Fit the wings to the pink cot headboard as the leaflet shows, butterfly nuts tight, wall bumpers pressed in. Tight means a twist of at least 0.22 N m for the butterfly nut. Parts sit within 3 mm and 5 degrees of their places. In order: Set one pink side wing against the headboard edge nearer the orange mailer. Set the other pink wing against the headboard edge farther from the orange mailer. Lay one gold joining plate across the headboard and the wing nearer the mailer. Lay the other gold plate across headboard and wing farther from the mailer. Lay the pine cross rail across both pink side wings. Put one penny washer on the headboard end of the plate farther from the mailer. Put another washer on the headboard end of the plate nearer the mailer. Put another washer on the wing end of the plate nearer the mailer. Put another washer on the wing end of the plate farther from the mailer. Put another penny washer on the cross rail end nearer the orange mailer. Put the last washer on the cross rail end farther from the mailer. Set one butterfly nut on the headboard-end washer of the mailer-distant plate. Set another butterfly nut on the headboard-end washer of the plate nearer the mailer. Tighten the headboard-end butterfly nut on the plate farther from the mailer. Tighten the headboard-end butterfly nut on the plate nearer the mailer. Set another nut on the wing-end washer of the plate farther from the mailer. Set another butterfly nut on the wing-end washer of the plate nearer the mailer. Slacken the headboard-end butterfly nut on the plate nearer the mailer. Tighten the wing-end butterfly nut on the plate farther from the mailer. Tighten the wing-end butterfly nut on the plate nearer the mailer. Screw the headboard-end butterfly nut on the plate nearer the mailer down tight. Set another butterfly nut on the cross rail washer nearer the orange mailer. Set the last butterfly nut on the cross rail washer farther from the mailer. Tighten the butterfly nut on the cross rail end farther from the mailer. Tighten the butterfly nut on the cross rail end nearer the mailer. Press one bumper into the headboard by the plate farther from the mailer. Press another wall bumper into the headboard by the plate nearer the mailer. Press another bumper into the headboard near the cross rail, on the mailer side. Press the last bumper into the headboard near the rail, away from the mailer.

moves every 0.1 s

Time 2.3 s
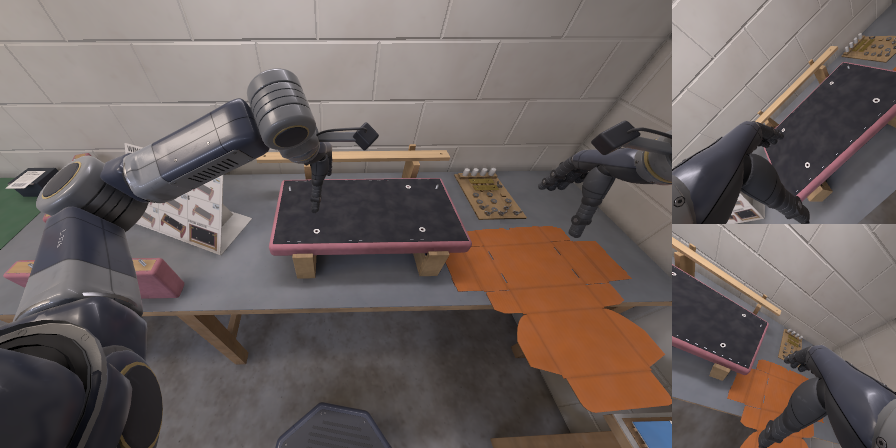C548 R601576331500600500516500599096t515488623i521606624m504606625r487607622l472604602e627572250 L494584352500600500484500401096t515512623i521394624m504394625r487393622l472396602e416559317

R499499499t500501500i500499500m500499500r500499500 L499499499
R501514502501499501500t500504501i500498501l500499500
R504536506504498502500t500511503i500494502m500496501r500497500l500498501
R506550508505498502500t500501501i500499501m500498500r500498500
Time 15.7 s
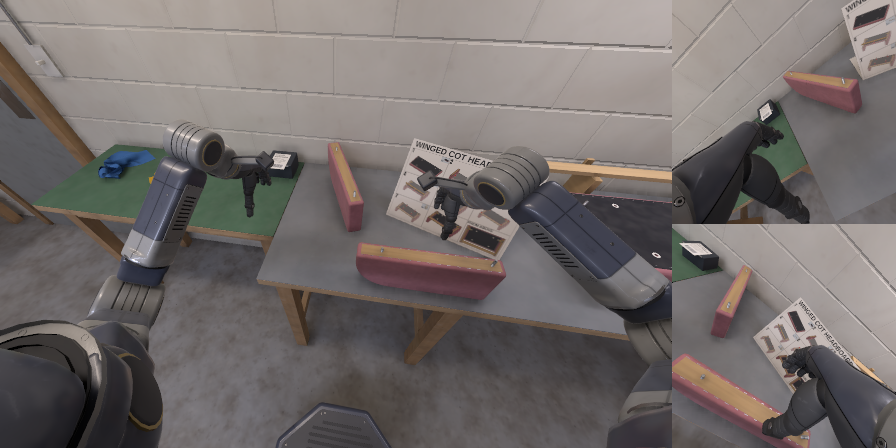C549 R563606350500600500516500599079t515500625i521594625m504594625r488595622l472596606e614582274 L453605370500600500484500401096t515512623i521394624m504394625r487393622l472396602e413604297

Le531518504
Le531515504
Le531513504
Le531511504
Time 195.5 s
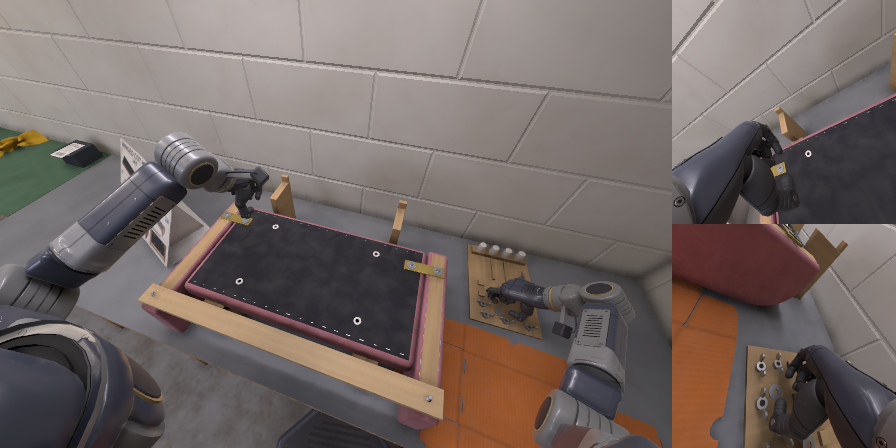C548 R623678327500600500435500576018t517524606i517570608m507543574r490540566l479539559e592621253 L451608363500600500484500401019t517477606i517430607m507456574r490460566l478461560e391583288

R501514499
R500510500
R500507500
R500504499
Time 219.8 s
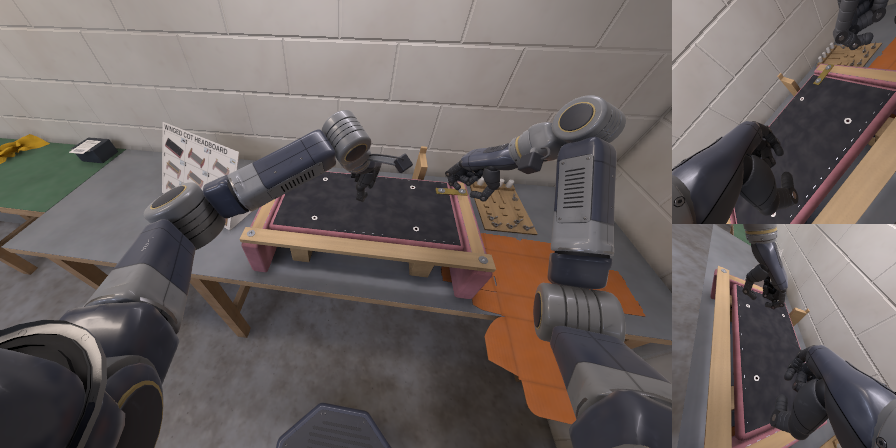C549 R577598362500600500431501572012t517528606i517567608m506543574r490540566l479539560e593595287 L524605374499600500455500411014t517473607i517433608m506457574r490460566l478461560e438575323

Rt500499500 L547482501501505499500t500500499
R499499498 L547482501500505500500t501499500
L543483501500505500500
L525489500501503499500
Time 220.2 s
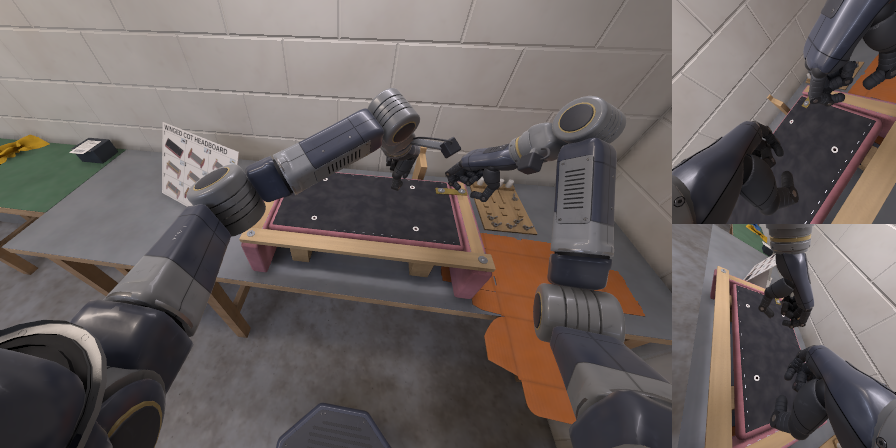C549 R577598362500600500431500573013t517527606i517567608m506543574r490540566l479539560e592595287 L544598374499600500448499414013t518473607i517433608m506457574r490460566l478461560e457568325

L506496499
hold
hold
hold
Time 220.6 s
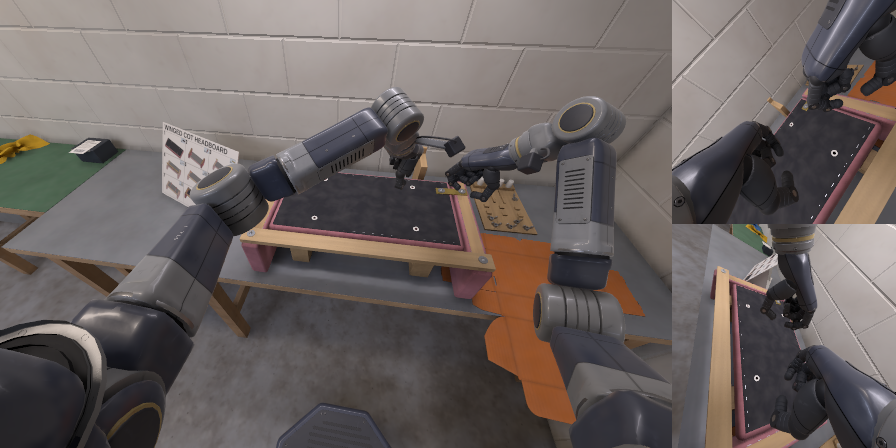C549 R577597362500600500431500573013t517527606i517567608m506543574r490540566l479539560e593595287 L544598375500600500448500414013t518473607i517433608m506457574r490460566l478461560e459568325

hold
R500500500
R499500500 L498500499
hold
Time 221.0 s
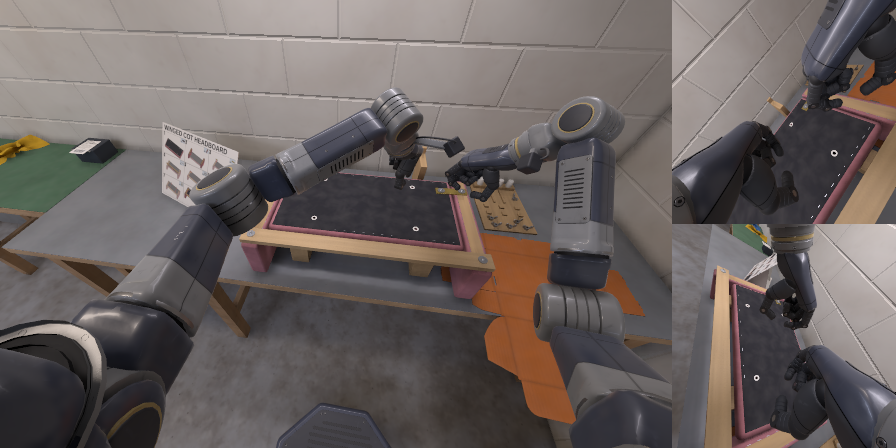C549 R577598363500600500431500573013t517527606i517567608m506543574r490540566l479539560e592595287 L544598375500600500449500414013t518473607i517433608m506457574r490460566l478461560e458568325

hold
hold
hold
B502499499
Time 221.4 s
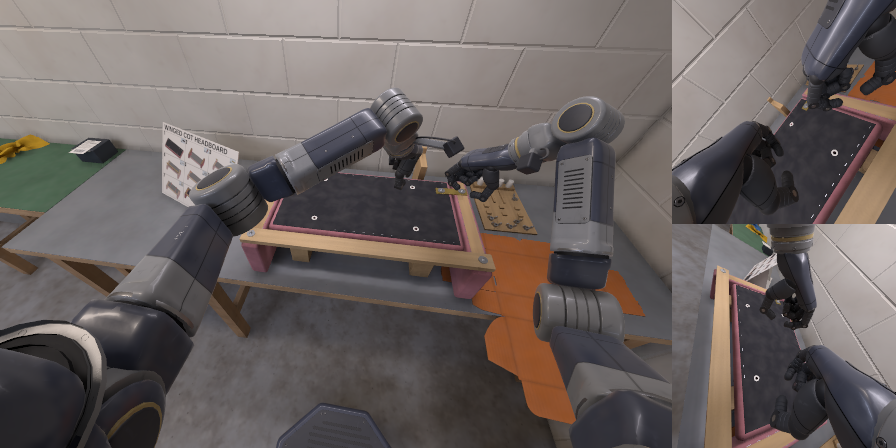C549 R577598363500600500431500573013t517527606i517567608m506543574r490540566l479539560e593595287 L544598375500600500449500414013t518473607i517433608m506457574r490460566l478461560e458568325

B506497497
B512495493
B519492489
B525489486
